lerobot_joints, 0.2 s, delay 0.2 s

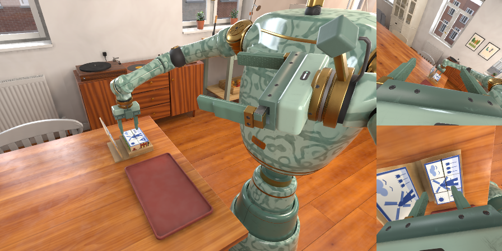R joints 51 62 -60 78 99 -91 -50, 461 -472 104, 0 -1 -100, -100 -1 0, 57. L joints 45 59 -17 127 -83 49 -15, 429 145 532, 38 -92 -7, -87 -38 30, 110. Torso joints 395. Base. Camera 638 394 649, -42 -74 -53, -87 49 0
{"right_j1.pos": 50.9, "right_j2.pos": 61.6, "right_j3.pos": -60.0, "right_j4.pos": 77.6, "right_j5.pos": 99.3, "right_j6.pos": -91.3, "right_j7.pos": -50.4, "right_grip.pos": 52, "left_j1.pos": 44.5, "left_j2.pos": 58.7, "left_j3.pos": -17.1, "left_j4.pos": 127.3, "left_j5.pos": -82.9, "left_j6.pos": 48.9, "left_j7.pos": -14.7, "left_grip.pos": 100, "t1.pos": 394.8, "forward.pos": 0.0, "left.pos": 0.0, "turn_left.pos": 0.0}

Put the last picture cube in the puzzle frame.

{"right_j1.pos": 52.4, "right_j2.pos": 71.7, "right_j3.pos": -58.9, "right_j4.pos": 91.9, "right_j5.pos": 106.5, "right_j6.pos": -97.3, "right_j7.pos": -43.0, "right_grip.pos": 73, "left_j1.pos": 44.5, "left_j2.pos": 58.7, "left_j3.pos": -17.1, "left_j4.pos": 127.3, "left_j5.pos": -82.9, "left_j6.pos": 48.9, "left_j7.pos": -14.7, "left_grip.pos": 100, "t1.pos": 394.8, "forward.pos": -0.1, "left.pos": -0.1, "turn_left.pos": 0.0}
